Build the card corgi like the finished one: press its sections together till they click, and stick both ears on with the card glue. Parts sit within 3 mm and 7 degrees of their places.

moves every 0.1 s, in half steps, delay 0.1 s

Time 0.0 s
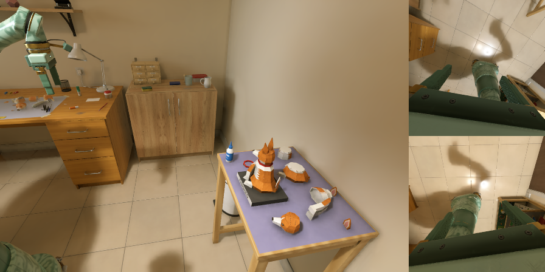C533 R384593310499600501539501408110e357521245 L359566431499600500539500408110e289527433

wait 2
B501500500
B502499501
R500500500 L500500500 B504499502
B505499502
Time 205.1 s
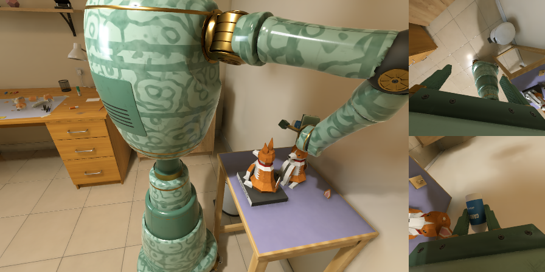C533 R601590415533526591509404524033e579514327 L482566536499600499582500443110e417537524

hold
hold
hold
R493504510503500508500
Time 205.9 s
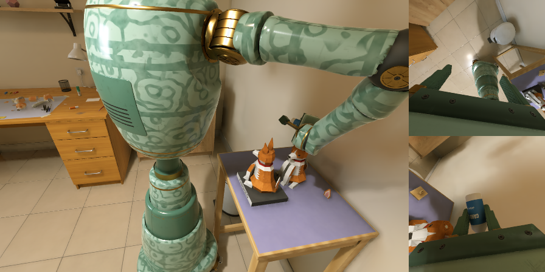C533 R599590419532526591528405517033e581514330 L482566536499600499582500443110e417537524

R493484530519516556500
R497486530521516557500
R502490526519516556500
R506492525521516557500
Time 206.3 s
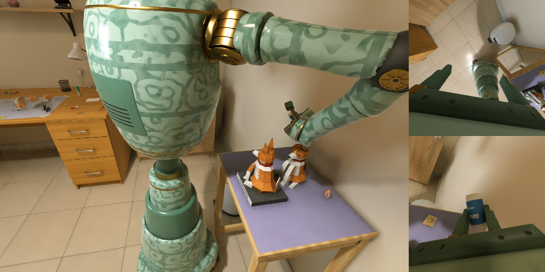C533 R598588426532526591566425498033e583515332 L482566536499600499582500443110e417538524

R508496521522514556500
R509502518520514553500
R508510514515514544500
R500526513510510530500
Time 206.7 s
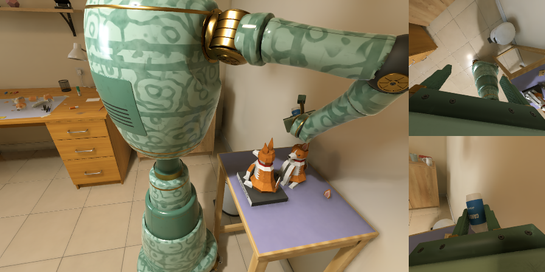C533 R600588430532525591589458480033e584517335 L482566536499600499582500443110e417538524

R493538510506504518500
R494540502502502509500
R497534492
R497524490500500500500
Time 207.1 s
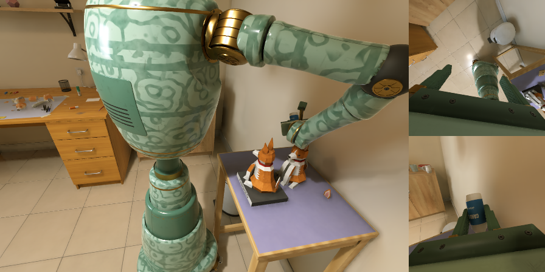C533 R599595432532526591592471475033e588521341 L483566536499600499582500443110e417538524

R500512493
R499504496
hold
hold
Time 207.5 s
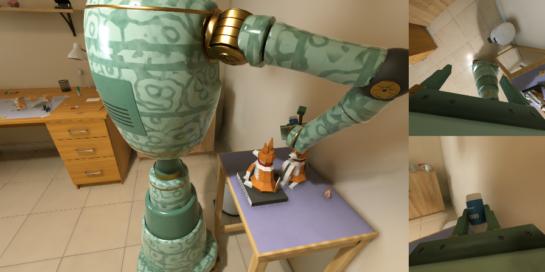C533 R599598431532526591592471475033e589523342 L482566536499600499582500443110e417538524

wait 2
R500478500
R501456504
R501434527495504494500
R500420550490506487500
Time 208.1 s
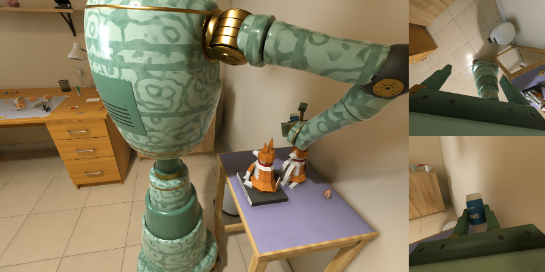C533 R600594431533526591592470475033e587520339 L483566536499600499582500443110e417538524

R493426570484510479500
R486442581477512472500
R477456585467516467500
R469470581458518464500
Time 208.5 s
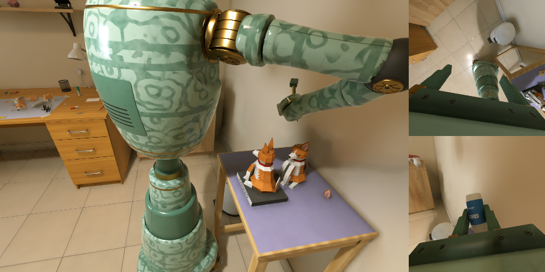C533 R598578445543531585585454474033e589519341 L482566536499600499582500443110e417538524

R455480577448518461500e547536658
R439490571445516461500e533540686
R426498558445516464500e506550694
R424510535448514471500
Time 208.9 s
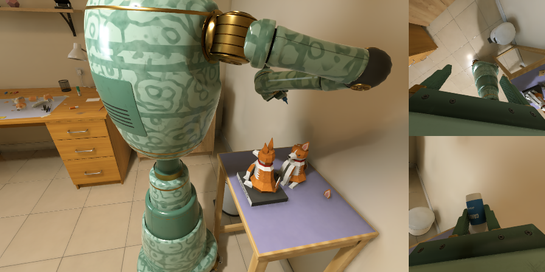C533 R589573462562543566566426487033e598527372 L483566536499600499582500443110e417538524

R423516518451512475500e457572638
R436518505460510480500e453564603
R446520505473502491500e466518581
R459520499479500496500e482434596
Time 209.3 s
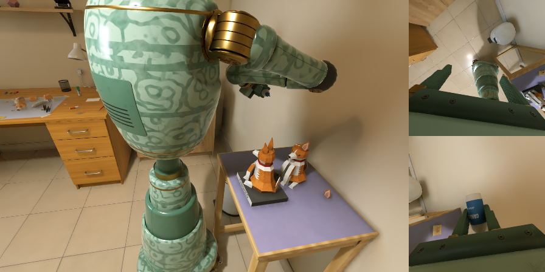C533 R573576467576550543550414512033e591540403 L482566536499600499582500443110e417538524

R473516491480504493500e480400603
R479514486478508491500
R475514486480506493500
R471518485478506494500
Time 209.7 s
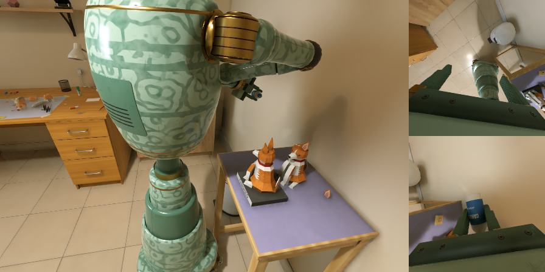C533 R566580466579551533545414525033e585526423 L482566536499600499582500443110e417537524

R453538471461508495500e425466587
R435560454441510492500e394472602
R431572442431510492500e393508584
R435580434429512496500e411548552
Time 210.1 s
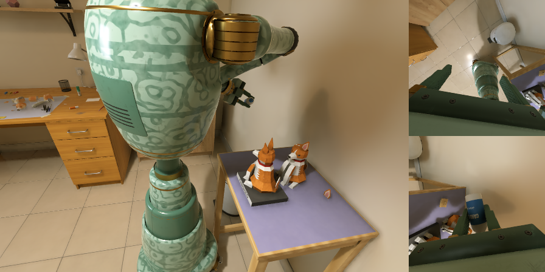C533 R557588460584553514542422547033e569518442 L483566536499600499582500443110e417538524

R447588430430512503500e434572525
R457592433430510507500e454590502
R461598439431512512500e468608481
R466604445435512514500e472618466
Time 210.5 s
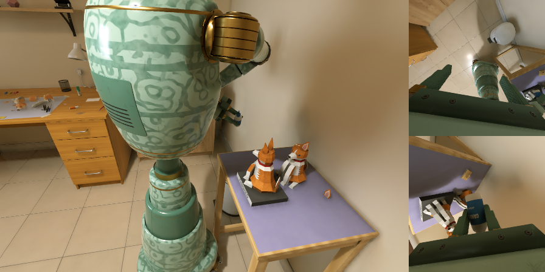C533 R544607446584550478546456577033e553532449 L482566536499600499582500443110e417538524

R475608454448510514500e472618453
R483608465464506512500e469612443
R492600476479504508500e466598438
R498584487489502506500
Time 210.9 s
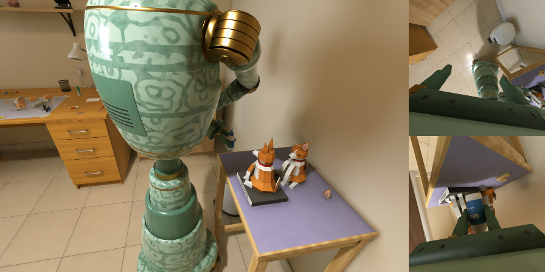C533 R538631436576544452556495583033e545558440 L482566536499600499582500443110e417538524

R501558494
R502534499
hold
R501504502
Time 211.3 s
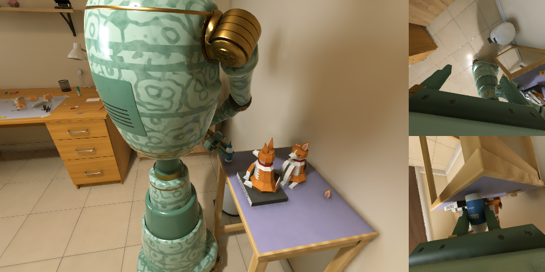C533 R537644434574543448557501582033e538571430 L482566536499600499582500443110e417538524

hold
hold
R500498500500500500514
hold
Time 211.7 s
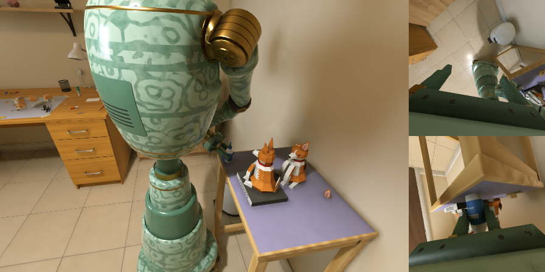C533 R537645434574543449557500583033e538571430 L482566536499600499582500443110e417538524

hold
hold
R498500501
R487494510
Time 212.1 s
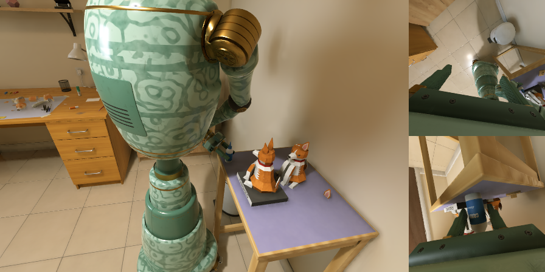C533 R538645434574543449557500582047e538571430 L482566536499600499582500443110e417538524

R472488519
R462482523
R461476525
R472454519501500502500
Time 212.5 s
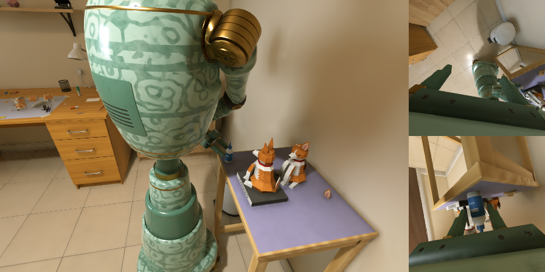C533 R531642438574543449557501582047e534570433 L482566536499600499582500443110e417538524

R486428511504500502500
R495410506504502502500
R497400502505504504500e543412547
R503396498508506504500e550404540
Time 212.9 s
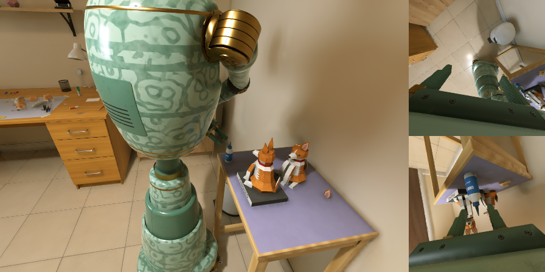C533 R528626441573546450557499582047e537556443 L482566536499600499582500443110e417538524

R511396492510508507500e553394533
R525400484512510509500e566398515
R539408478514510509500e584408492
R554420469516510511500e595424470
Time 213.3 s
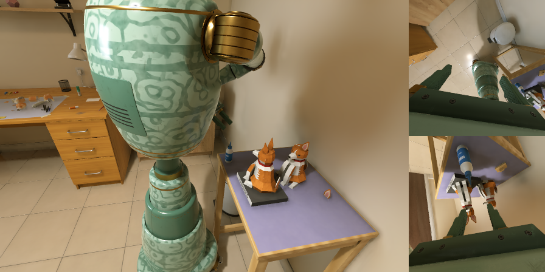C533 R532604439568555451561495579047e550535449 L482566536500600499582500443110e417538524

R567432459516512511500e604434449
R576448455514512509500e607446429
R582458453514512509500e608458408
R585468450514512509500e601474388
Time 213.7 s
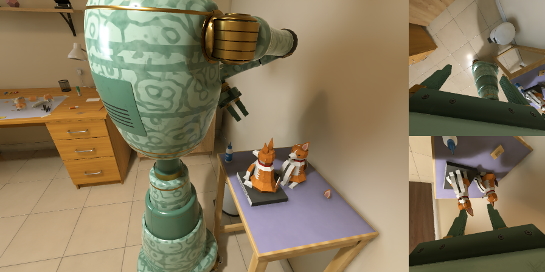C533 R547590430559566454568491573047e573520438 L482566536500600499582500443110e417538524

R589476448516512511500
R587484446514510512500
R587490446513510510500
R589496448514512509500e544512326
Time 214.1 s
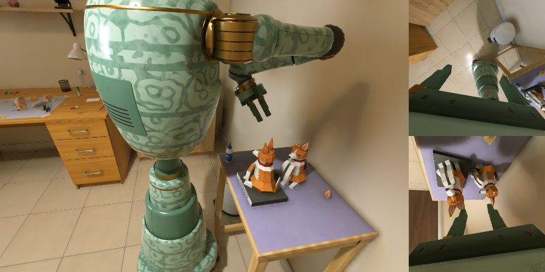C533 R566586419548577458575490566047e593516409 L482566536500600499582500443110e417538524

R589500448513512510500e522522320
R590506447513512510500
R590510447513512510500
R590516447513512510500
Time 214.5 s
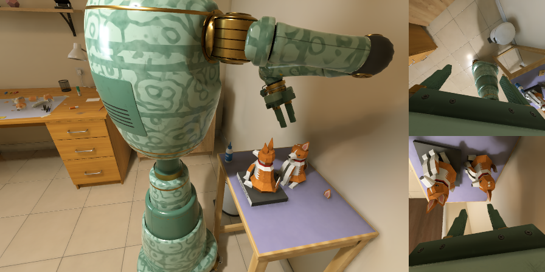C533 R586587408537585462582490557047e598519371 L482566536500600499582500443110e417538524

R589522448513512510500
R587530449513512510500
R583538450513512510500
R578552454514512512500
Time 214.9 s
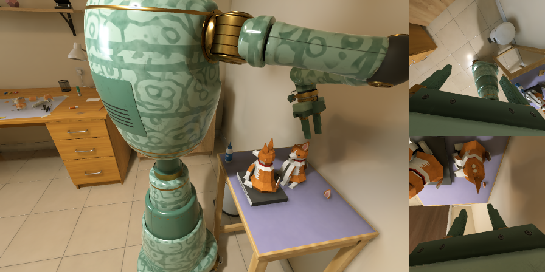C533 R605593396526591467587493548047e592518348 L482566536500600499582500443110e417538524

R570562460514512512500
R560576467511512512500
R549588473510512510500
R539596478509510508500
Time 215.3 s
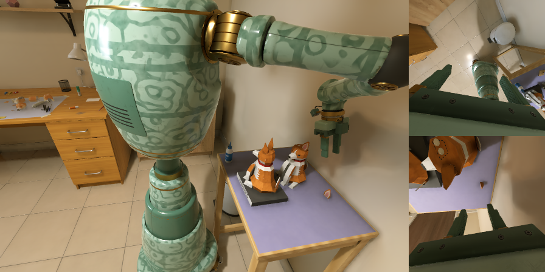C533 R619607388514595473592497539047e590518343 L482566536500600499582500443110e417538524

R530600483508506507500
R523598488505504504500
R518590491504504502500
R512568496
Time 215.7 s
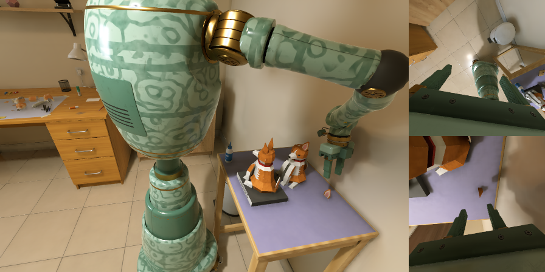C533 R625629384508597477594501534047e593525351 L482566536499600499582500443110e417538524

R506542498
R502520499
R500508500
hold
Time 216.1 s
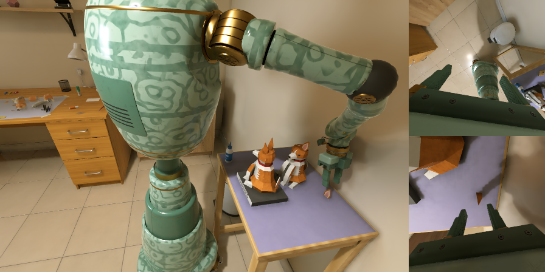C533 R627637384508597478594500533047e593530356 L482566536499600499582500443110e417538524

hold
hold
R509516498500500500478
R518534497500498500500
R514550499
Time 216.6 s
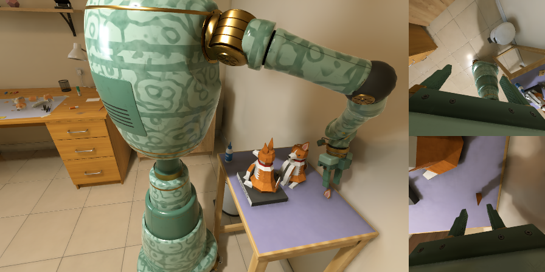C533 R627638383508597478594500533029e593531357 L482566536499600499582500443110e417538524

R506554501e500536540
R500542500
R500526500
R499514498
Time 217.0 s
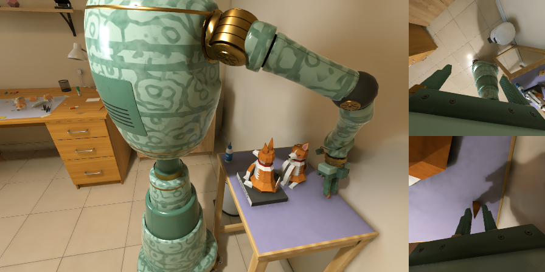C533 R630649383508597478594500534025e593538364 L483566536499600499582500443110e417538524

hold
hold
hold
hold
R500498500500500500494
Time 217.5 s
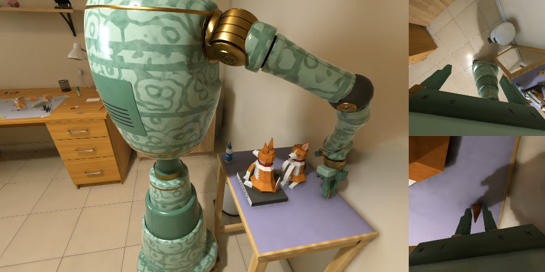C533 R629651383508597478594500534025e593540365 L482566536499600499582500443110e417538524

hold
R500500500500500500494
hold
R497500500500500500495
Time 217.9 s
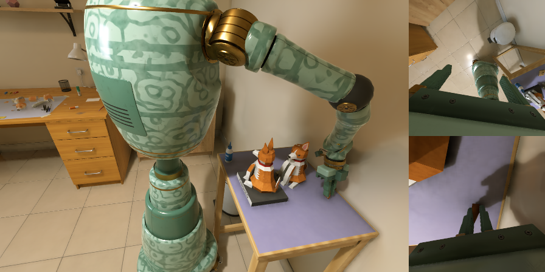C533 R630651383508597478594500534014e593540365 L482566536499600499582500443110e417538524

hold
R500490500
R499474498
R496450501497500500500
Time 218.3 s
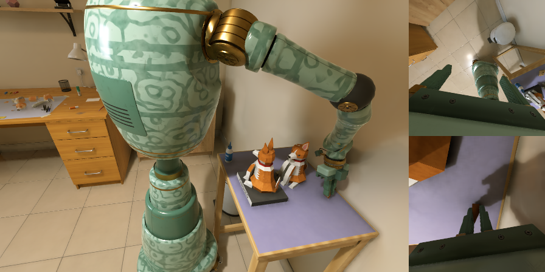C533 R629649383508597478594500534014e593539365 L483566536499600499582500443110e417538524

R491426504
R490408513496498498500
R488400521490496497500
R489402531488496497500
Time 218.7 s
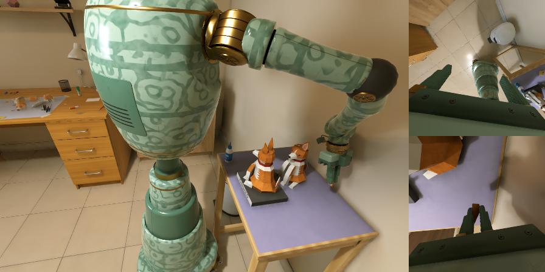C533 R628632385510596475594500535014e594529357 L482566536499600499582500443110e417538524

R489406541489496496500
R483414550489496496500
R477418560488496497500
R468428564488496497500
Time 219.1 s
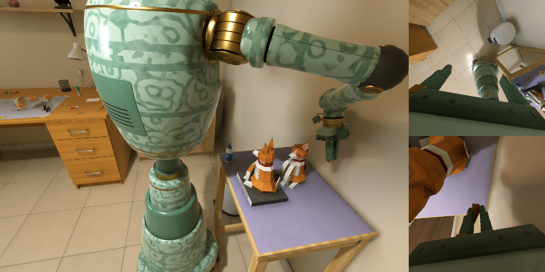C533 R624612395514594468592499539014e594523354 L482566536499600499582500443110e417538524

R457438570488496497500e516490551
R443452568488496497500
R427466563488496497500
R421488545490496497500
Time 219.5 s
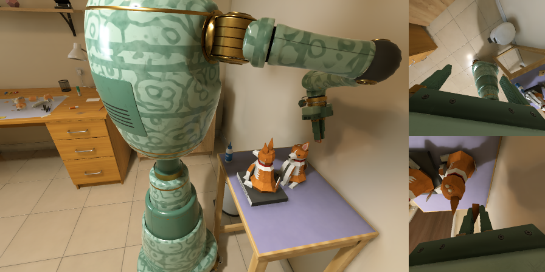C533 R614600410518590460591500542014e597521364 L483566536499600499582500443110e417538524

R428512521493498498500
R448524504
R476528495
R494522495
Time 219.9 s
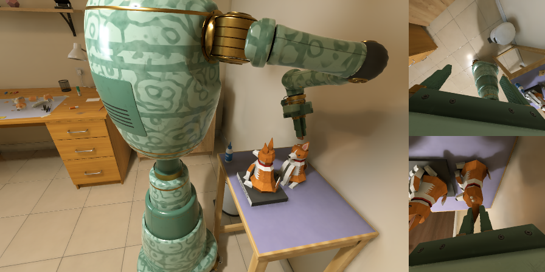C533 R601603414520588457590500543014e598523372 L482566536499600499582500443110e417538524

R499510498
R499502498500498500500
hold
hold
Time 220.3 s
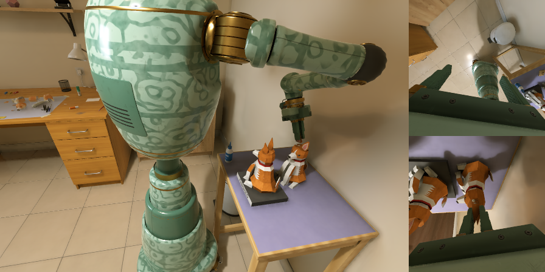C533 R600605413520588457590501543014e598524373 L482566536499600499582500443110e417538524

hold
R499510498
R498520497499498498500
R498520497
R500514497
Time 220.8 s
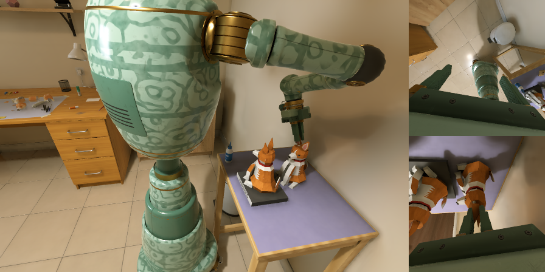C533 R600607413521588456590501544014e598525373 L482566536499600499582500443110e417538524

R502512496
R501512494
R501512494
hold
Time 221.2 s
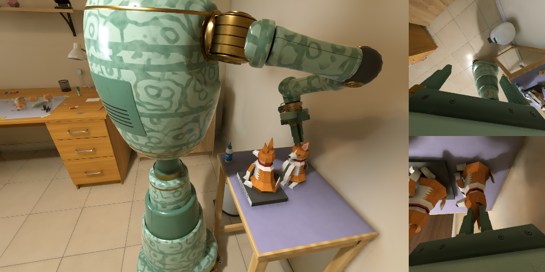C533 R600609413522587457590500544014e598526374 L482566536500600499582500443110e417538524

hold
hold
hold
hold
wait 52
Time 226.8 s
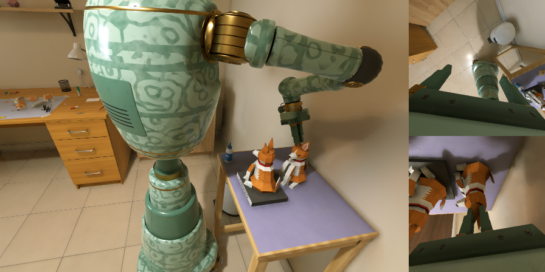C533 R600609413522587456590500544014e598526374 L482566536500600499582500443110e417538524

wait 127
R499508498
R497502500
R497498502
R497496502
R497496502
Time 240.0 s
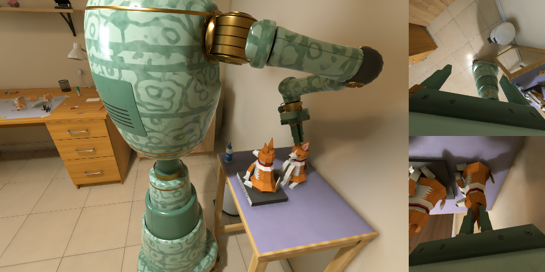C533 R600609413522587456590500544014e598526374 L483566536499600499582500443110e417538524

hold
R500498500
hold
hold
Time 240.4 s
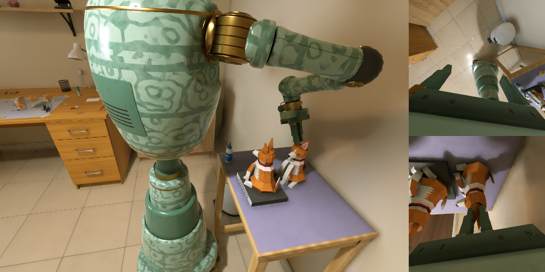C533 R600608413521588457590501544014e598526374 L482566536499600499582500443110e417538524

hold
R499502498500500500490
R500504497500500500511
hold
hold
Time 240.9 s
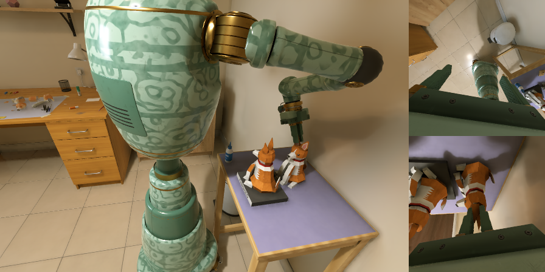C533 R600608413521588456590501544024e598526374 L482566536499600499582500443110e417538524

hold
R500498500
R500484500
R499466498
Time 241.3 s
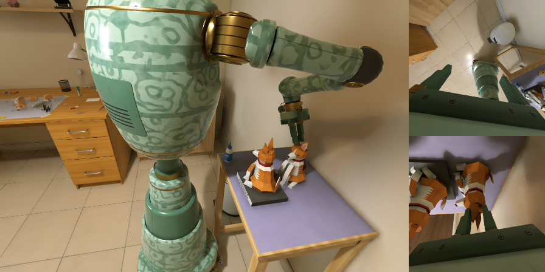C533 R600608413521588456590501544025e598526374 L482566536499600499582500443110e417538524

R499450498
R499440496
R498442481
R495452461
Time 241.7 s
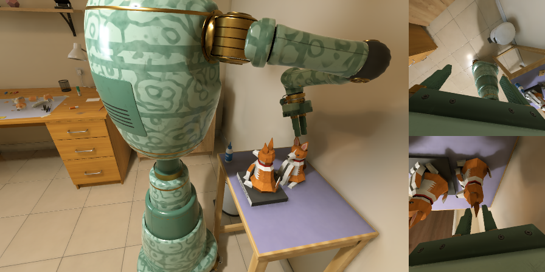C533 R600598413521588457590500544025e598522370 L482566536499600499582500443110e417538524

R492464436
R490476417500500500540
R490484414500500500540
R491490424497500500540
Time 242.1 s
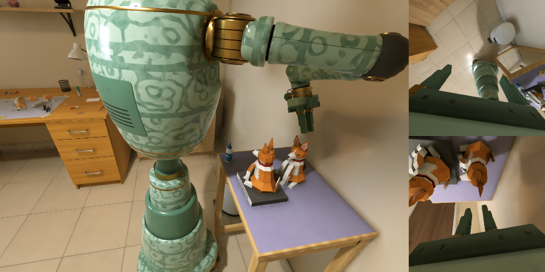C533 R599590400521588457590500545029e595518355 L483566536499600499582500443110e417538524

R495492446497500500540
R497492470500500500540
R498494487500500500512
R499498496
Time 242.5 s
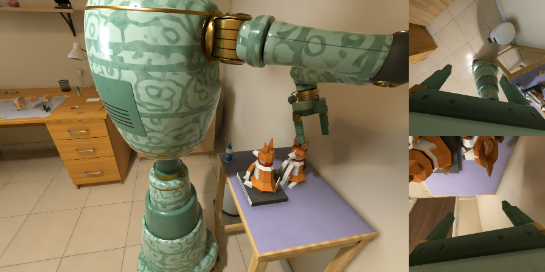C533 R597588388522588457589500545109e590516343 L482566536499600499582500443110e417538524

hold
hold
hold
hold
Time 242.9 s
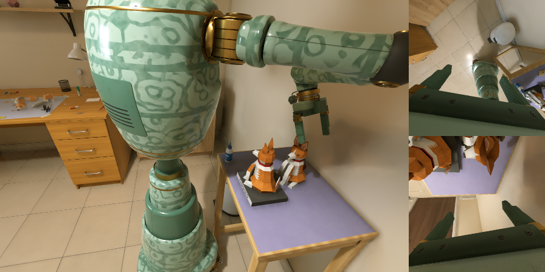C533 R597588387522588457589500545110e589516342 L482566536499600499582500443110e417538524

hold
hold
hold
hold
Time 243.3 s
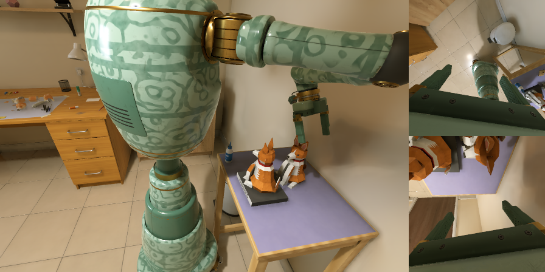C533 R597588387522588457589500545110e589516342 L482566536499600499582500443110e417538524

hold
hold
hold
hold
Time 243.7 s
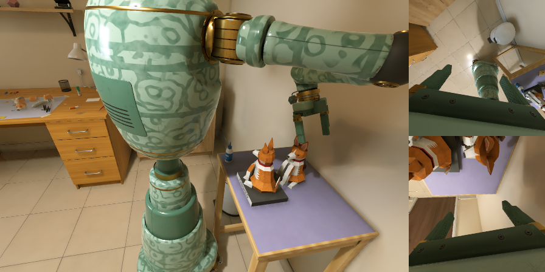C533 R597588387522588457589500545110e589516342 L482566536499600499582500443110e417538524

done
